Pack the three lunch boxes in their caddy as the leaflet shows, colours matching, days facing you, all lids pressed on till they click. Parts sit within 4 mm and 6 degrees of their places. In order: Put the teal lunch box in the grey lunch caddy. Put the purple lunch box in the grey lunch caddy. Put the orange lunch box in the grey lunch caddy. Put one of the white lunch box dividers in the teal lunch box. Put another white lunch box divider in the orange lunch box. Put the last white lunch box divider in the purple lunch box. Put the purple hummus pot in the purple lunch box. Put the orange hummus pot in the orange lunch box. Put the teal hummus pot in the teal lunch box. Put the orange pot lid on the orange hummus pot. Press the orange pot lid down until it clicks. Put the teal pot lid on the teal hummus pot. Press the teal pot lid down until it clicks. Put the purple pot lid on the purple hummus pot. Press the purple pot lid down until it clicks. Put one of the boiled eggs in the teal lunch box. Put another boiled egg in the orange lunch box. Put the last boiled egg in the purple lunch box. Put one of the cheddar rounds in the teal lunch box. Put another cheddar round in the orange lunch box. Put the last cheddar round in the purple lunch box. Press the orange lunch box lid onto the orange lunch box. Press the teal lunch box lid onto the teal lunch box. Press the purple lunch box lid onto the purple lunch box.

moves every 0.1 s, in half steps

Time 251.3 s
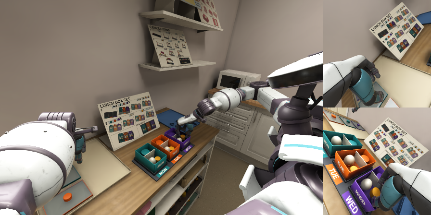C524 R546638455505600504405503531016t522532653i523584655m509554584e672563492 L417617374500600500542500409043t522474653i534410655m509410654e469555245

R500496500t499498500i500501500
R500496500t499499500i500500499
R500494500i500499500
R498490500
R498484500
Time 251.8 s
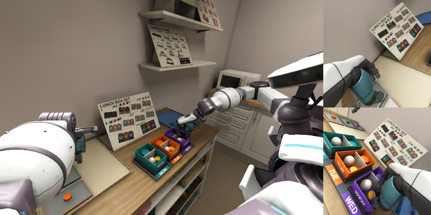C524 R546637455505600504405503531017t521532653i523584655m509554584e672562492 L417617374500600500542500409043t522474653i534410655m509410654e469555245

R500480500i500501500m500500501
R502480498m500500505
R500484498m500500507
R500490500m500500503
Rm500500503
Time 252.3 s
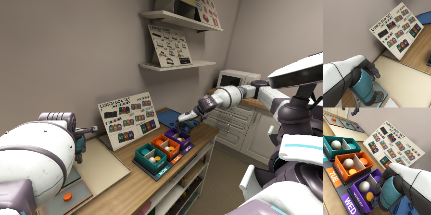C524 R546633454505600505405503531017t521532653i523585655m509554590e673561492 L417617374500600500542500409043t522474653i534410655m509410654e469555245

Rm499500503
hold
R500496502t500498500i499502500 L500498500
R500480504t500494500i499505500 L500488496500496500500
R501464512e508480497 L499478490500488500500
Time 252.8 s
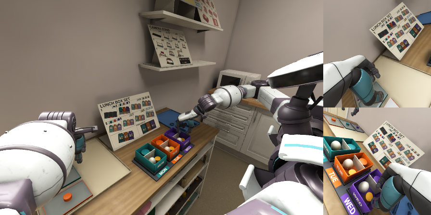C524 R546631455505600504405503531021t521529653i522587655m508554593e673560492 L417617374500600500543500410043t522474653i534410655m509410654e469555244

R505460531500504502500e523478494 L496482479500476500500
R508464555500510502500 L495494469500462500500e513500473
R511464584498514502500e541496488 L494504459500450500500e515496471
R513460608498518502500e545498489 L490504457500444500500
R519470621498520502500e541502488 L493520455498440500500
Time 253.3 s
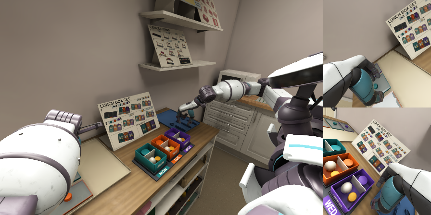C524 R548621472504600503408502540026t521526653i522590655m508554593e682557490 L416615365501600500573500431043t522474653i534410655m509410654e472555238

R517466624498520504500 L492520459498438502500
R517472624498520502500 L494530465498438502500
R519482625500520502500 L495540469498438500500
R515490622500520502500e512500497 L495542473498440500500
R516496612500520502500e504496498 L495544473498440500500
